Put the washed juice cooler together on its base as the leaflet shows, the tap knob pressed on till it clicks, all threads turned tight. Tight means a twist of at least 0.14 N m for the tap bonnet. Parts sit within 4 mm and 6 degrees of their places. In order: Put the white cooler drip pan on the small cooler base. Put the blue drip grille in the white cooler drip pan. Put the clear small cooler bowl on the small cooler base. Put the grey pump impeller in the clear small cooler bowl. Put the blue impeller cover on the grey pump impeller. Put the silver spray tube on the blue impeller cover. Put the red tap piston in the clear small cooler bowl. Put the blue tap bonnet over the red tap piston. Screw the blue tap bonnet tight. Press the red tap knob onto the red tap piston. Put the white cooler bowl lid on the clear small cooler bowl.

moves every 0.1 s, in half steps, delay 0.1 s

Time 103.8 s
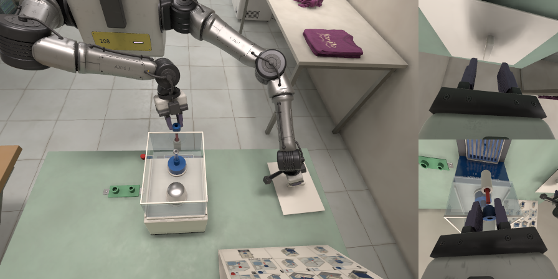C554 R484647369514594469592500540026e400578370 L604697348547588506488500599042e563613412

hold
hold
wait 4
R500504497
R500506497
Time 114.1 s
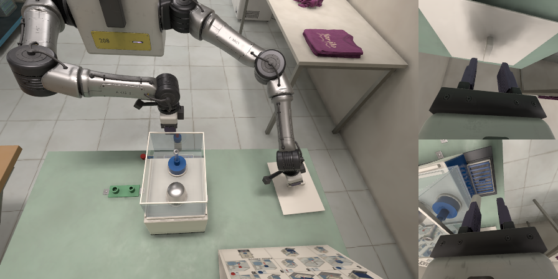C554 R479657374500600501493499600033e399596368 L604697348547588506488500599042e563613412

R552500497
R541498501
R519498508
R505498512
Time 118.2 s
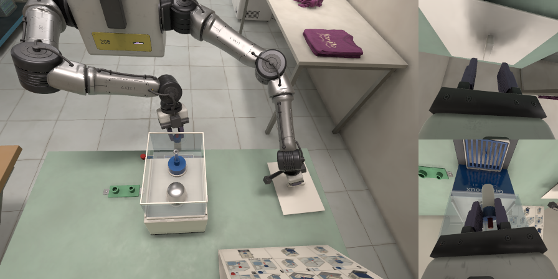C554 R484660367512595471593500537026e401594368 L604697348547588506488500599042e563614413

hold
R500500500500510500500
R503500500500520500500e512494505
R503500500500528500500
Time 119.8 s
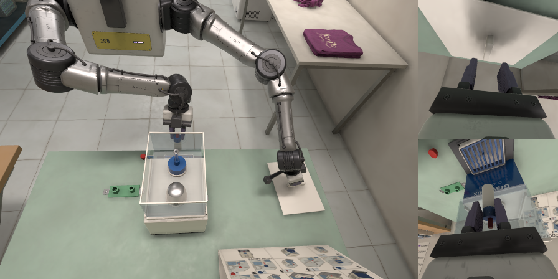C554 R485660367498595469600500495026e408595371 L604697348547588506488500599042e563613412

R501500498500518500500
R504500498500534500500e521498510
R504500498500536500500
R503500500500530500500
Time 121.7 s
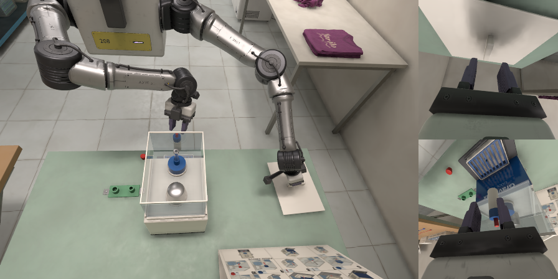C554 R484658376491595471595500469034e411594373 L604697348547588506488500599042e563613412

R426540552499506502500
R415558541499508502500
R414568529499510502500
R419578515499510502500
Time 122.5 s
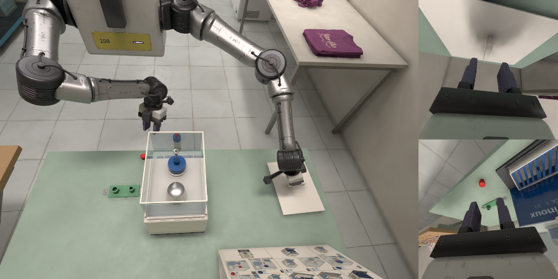C554 R454684388486594469591500458034e396605367 L604697348547588506488500599042e563613412

R475570483e469562502
R486546488499502502500
R497522492
R501508496
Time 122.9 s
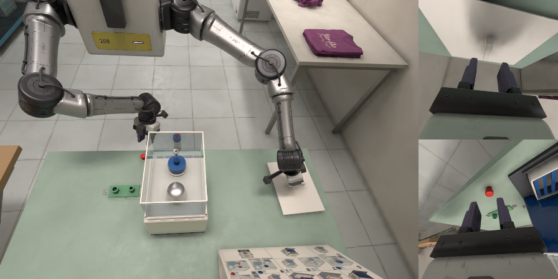C554 R448699385485594469589500455034e390618367 L604697348547588506488500599042e563613412

hold
hold
R500500500
R500500500
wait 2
R498516496500500500508
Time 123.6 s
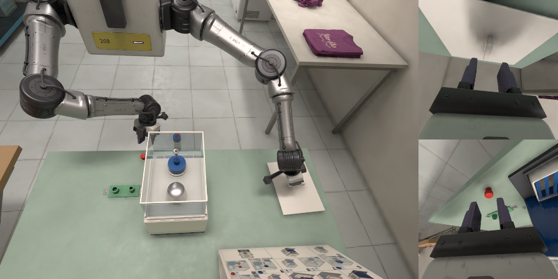C554 R448700384484594469589500455034e390619367 L604697348547588506488500599042e563613412

R495532490e488532505
R492542488e477550509
R492546485
R492548485
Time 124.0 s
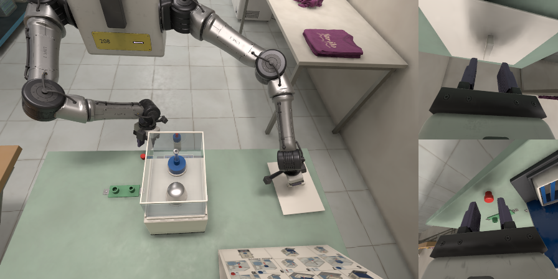C554 R447706383484594469589500455041e387625368 L604697348547588506488500599042e563613412

R495544485
R496532489
R497518495
R498508499
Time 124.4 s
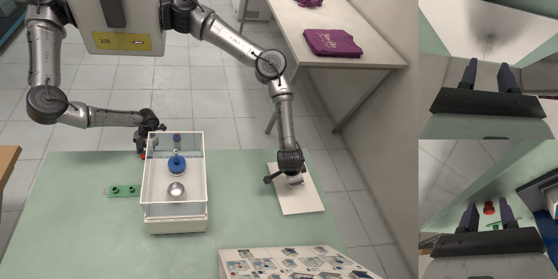C554 R445715380484594469589500455042e386631370 L604697348547588506488500599042e563613412

R498504499
hold
hold
hold
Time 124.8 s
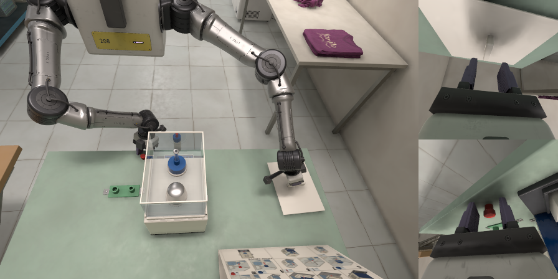C554 R445716380484594469590500455042e386632370 L604697348547588506488500599042e563613412

R500500500501500498460
R500500500501500498460
R500500500500500500460
hold
R500500500500500500466
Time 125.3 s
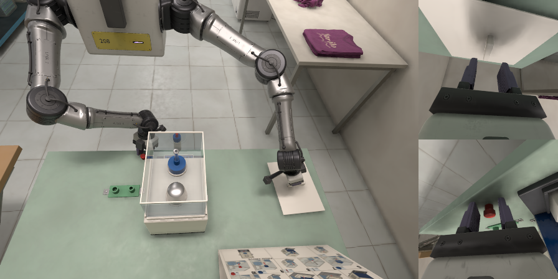C554 R445716380485594470590500455034e385632370 L604697348547588506488500599042e563613412

hold
hold
hold
R500486500
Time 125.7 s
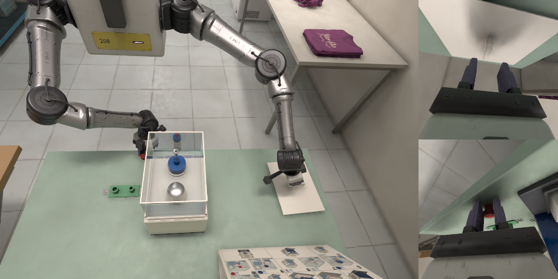C554 R445716380485594470590500455022e385632370 L604697348547588506488500599042e563613412

R501464498
R506438500e497458485
R511416499e504442483
R517400499500496500500e506438484
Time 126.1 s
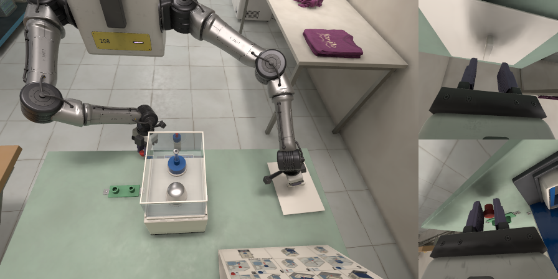C554 R446706380485594469590500456022e384627368 L604697348547588506488500599042e563613412

R521396500500492500500e507432485
R524396500499488502500
R525396498499484502500
R528396498502480501500
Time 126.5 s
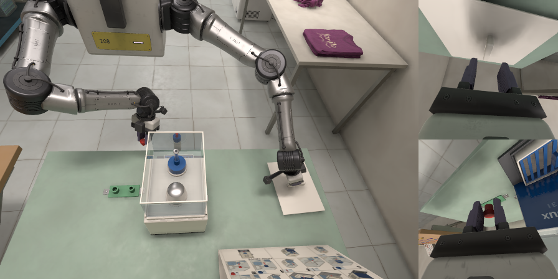C554 R451684379487594468593499462022e386613365 L604697348547588506488500599042e563613412

R530396496502478501500e508430497
R531398492500478500500e508428499 Le500500500
R533400492500478500500e509436502
R538402490500476500500e513440506
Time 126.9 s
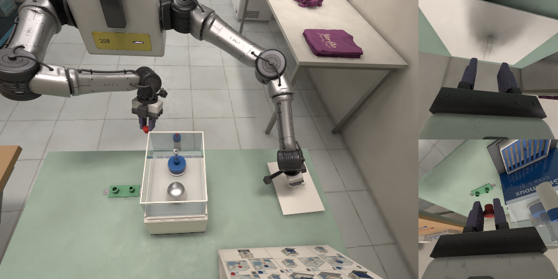C554 R457661378492594467597500478022e387598364 L604697348547588506488500599042e563613412

R546404487500476500500e516440509
R557414480500478500500
R570426473500480500500
R579454470498482499500
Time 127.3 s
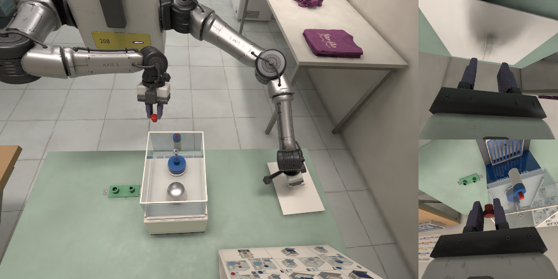C554 R468641375498594466600500495022e391586366 L604697348547588506488500599042e563613412

R581488470498484499500
R567520474498488499500
R544542482498492499500
R521546491
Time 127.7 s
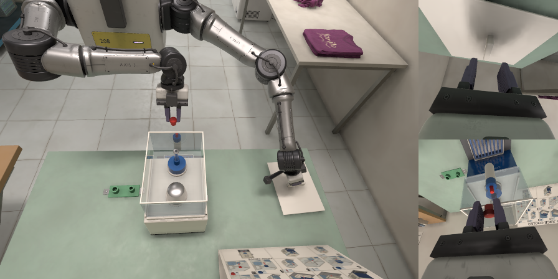C554 R484640369502594466600500505022e402586369 L605697348547588506488500599042e563613412

R505534497
R500518500
R500508500
R500504500
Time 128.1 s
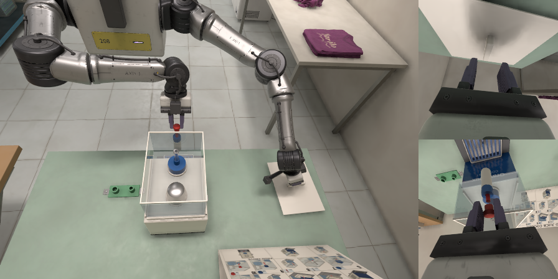C554 R485646368502594465600500506022e404590370 L604697348547588506488500599042e563613412

hold
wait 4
R500502497
R498506496e500498500
R498510496e500498500
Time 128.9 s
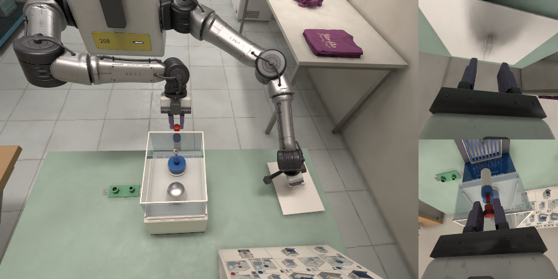C554 R485646368502594465600500506022e404591370 L604697348547588506488500599042e563613412

R500510497
R500510500
R500508500
R500506500
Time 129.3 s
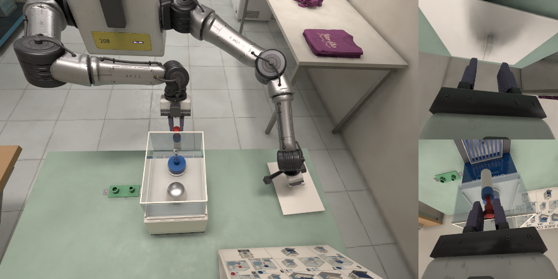C554 R485649367502594465600500506022e404591370 L604697348547588506488500599042e563613412

R500506500
R500506500
R500504500
R500504500
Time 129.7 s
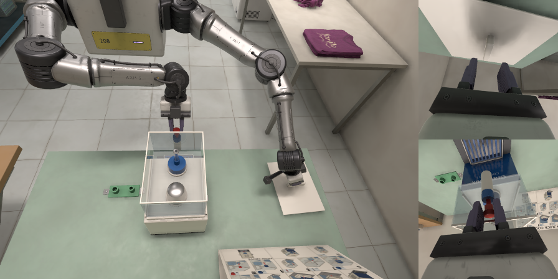C554 R485650367502594465600500506022e405592370 L604697348547588506488500599042e563613412

R500506500
hold
hold
hold
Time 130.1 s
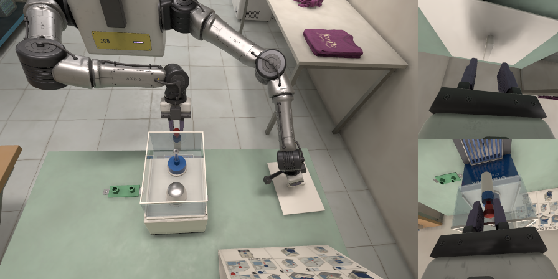C554 R485651367502594465600500506022e405592370 L604697348547588506488500599042e563613412

R500504500
R501508498
R501510498
R498512499
R498514499
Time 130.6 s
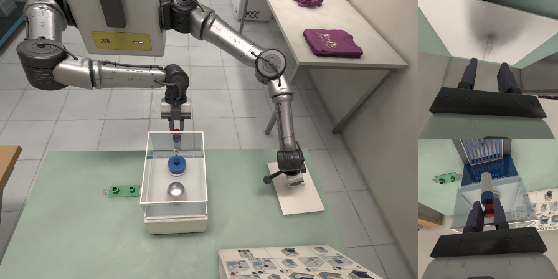C554 R485652367502594465600500506022e405593370 L604697348547588506488500599042e563613412

R498516499503500500500
R500516497
hold
R500510500
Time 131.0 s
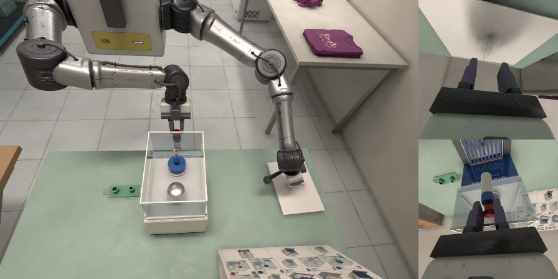C554 R485652367502594465600500506022e405593370 L604697348547588506488500599042e563613412

R499506502
R499504502
R499502502
hold
hold
R500502500502500501512
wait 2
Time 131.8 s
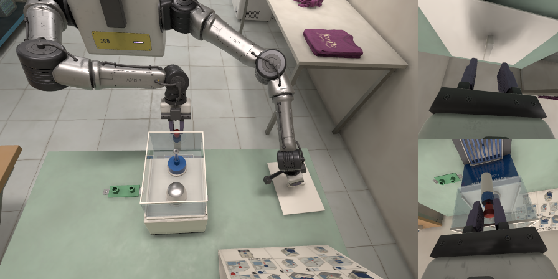C554 R485652367502594466600500506023e405593370 L604697348547588506488500599042e563613412

hold
hold
hold
R500494513 L504508501
R497488531 L511522499
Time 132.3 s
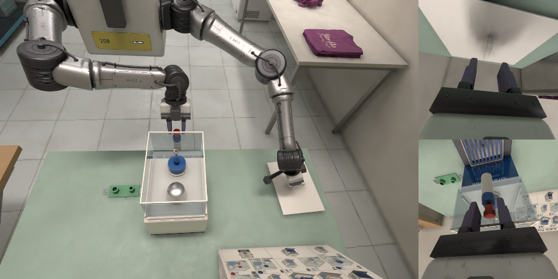C554 R485652367502594466600500506034e405593370 L604697348547588506488500599042e563613412

R492480546 L517534502
R481474550500504500500e499474502 L521542503
R462468544502508501500e478470495 L523546504
R436460532503510500500 L523544501
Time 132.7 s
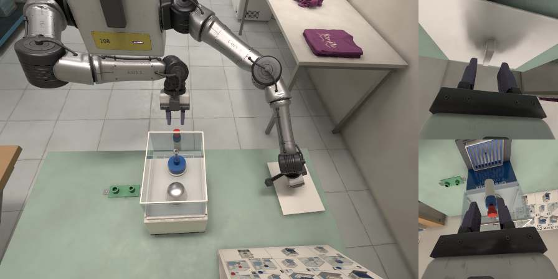C554 R483648376502594466600500505034e404590370 L608703349547588506488500599042e560619410

R419456512506514500500 L517536502
R410460491504518501500 L510524501
R410466476504520501500 L507512501
R412470464506520500500 L506504500
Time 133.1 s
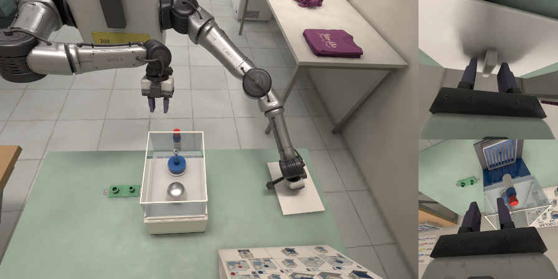C554 R467639379499595468600500495034e391585366 L612711349547588506488500599042e554628406

R413472454506518500500e406482490
R414476447504518501500 L498502499
R418478445504518501500
R422482446506516500500
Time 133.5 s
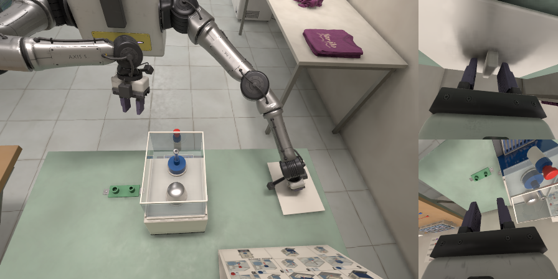C554 R448633370495596472598499481034e371581364 L612712349547588506488500599042e553630406

R433484453503512500500
R448486463502508501500
R467490477502504501500
R485496490
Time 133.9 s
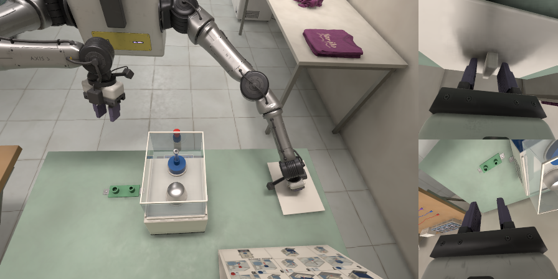C554 R434629360493597475596500472034e356581365 L612712349547588506488500599042e552630406

hold
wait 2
L500500500500500500460
L500500500500500500460
L500500500500500500460
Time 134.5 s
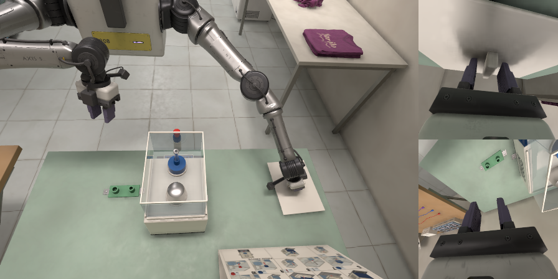C554 R432629359493597475596500472034e354581365 L612712349547588506488500599042e552630406

hold
L500500500500500500460
hold
hold
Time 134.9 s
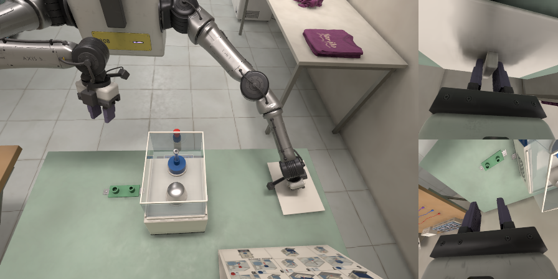C554 R432629359493597475596500472034e354581365 L612712349547588506488500599018e552630406

hold
hold
hold
L498486499
L498462499
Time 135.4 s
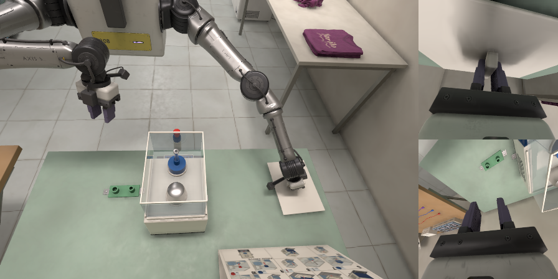C554 R432629359493597475596500472034e354581365 L612712349547588506488500599016e552630406

L490434497
L472414492
L452406488e542418528
L439408485e529424525
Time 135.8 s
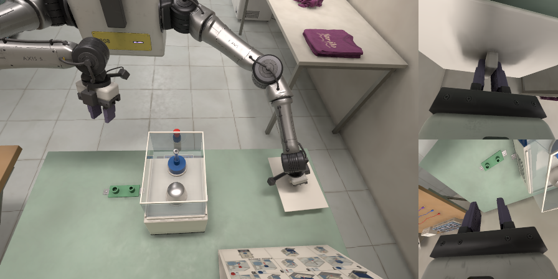C554 R432629359493597475596500472034e354581365 L608697348547588506488500599016e561617411

L432412484
L428414483
L425418483
L421420482
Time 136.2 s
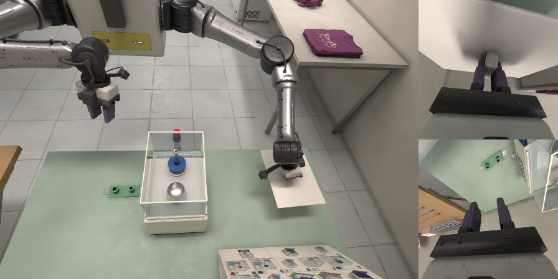C554 R432629359493597475596500472034e354581365 L593678345547588506488500599016e566604416

Re500500500 L421420482500502500500e498460499
L419422483e495462490
L416424484e492468488
L415426482e487466484
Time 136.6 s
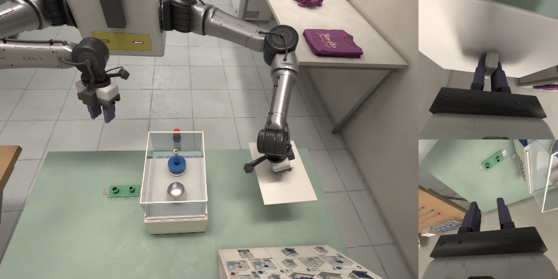C554 R432629359493597475596500472034e354581365 L576662342547588505489500599016e567596416

L414428484502502501500
L411428484
L411430484500502500500
L408434484
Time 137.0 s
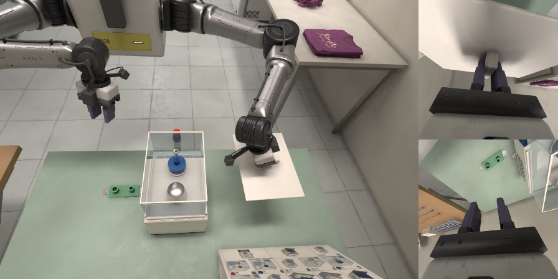C554 R432629359492597475596500472034e354581365 L557646338547588505490500600016e564589412

L407436486e469466465
L405438487500502500500e466464466
L403442488e460468460
L400448488502502501500e456470459
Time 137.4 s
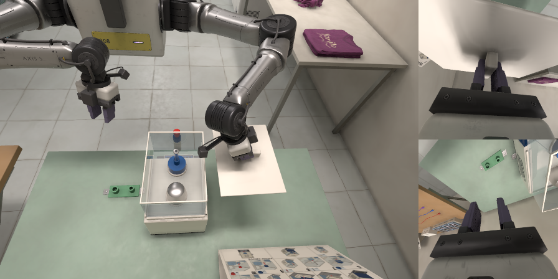C554 R432629359492597475596500472034e354581365 L537633336547588504491501600016e557582405

L400454488e451472458
L397460488500502500500e444464457
L393470490e436458458
L390480490e430464456
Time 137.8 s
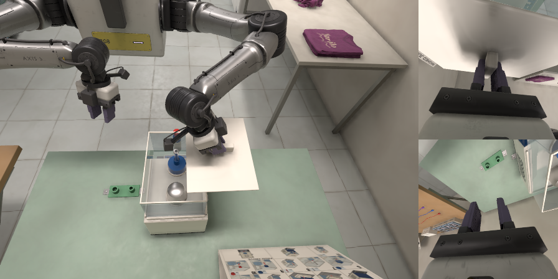C554 R432629359492597475596500472034e354581365 L515624333547588503493500600016e547576396

L393500490500502500500e426470457
L397518491e426484457
L416538494e439504464
L444552497
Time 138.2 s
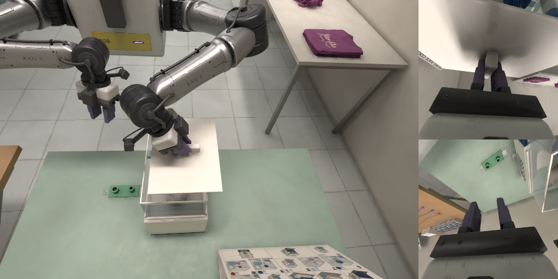C554 R432629359492597475596500472034e354581365 L492625331547588503493500600016e531569386

L473550498
L493532499
L501514498
L501506498
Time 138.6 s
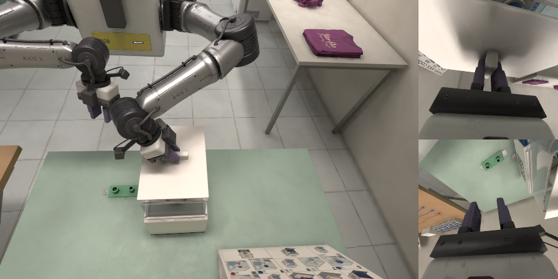C554 R432629359492597475596500472034e354581365 L487634331547588503493500600016e525574382

hold
hold
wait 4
L500500500
L500504500
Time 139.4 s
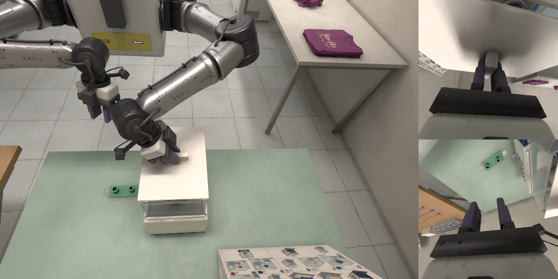C554 R432629359493597475596500472034e354581365 L487635331547588503494500600016e525574382

L499508502500502500500
L499508502
L500508500
L501510498
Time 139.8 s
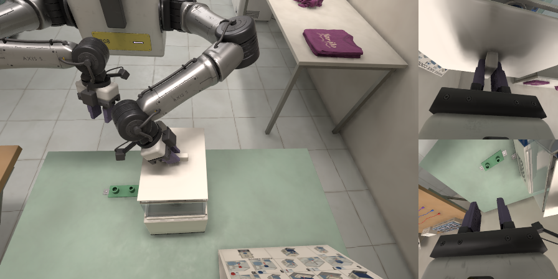C554 R432629359493597475596500472034e354581365 L487636331547588503494500600016e525575381

L500508500
L500506500
L500504500
L500504500
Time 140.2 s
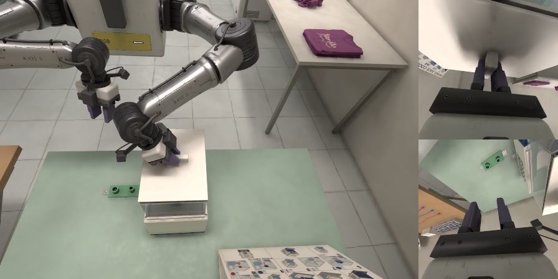C554 R432629359493597475596500472034e354581365 L487638331547588503494500600016e525576381

L500506500
L500508500
L500506500
L500504500
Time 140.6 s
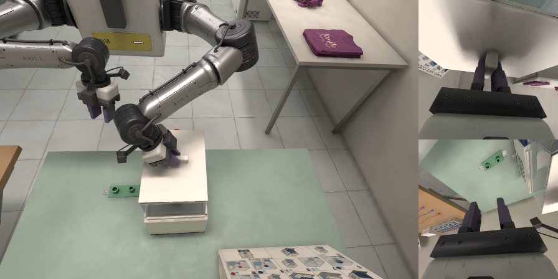C554 R432629359493597475596500472034e354581365 L487640331547588503494500600016e525577381

L500504500
hold
hold
L500498500
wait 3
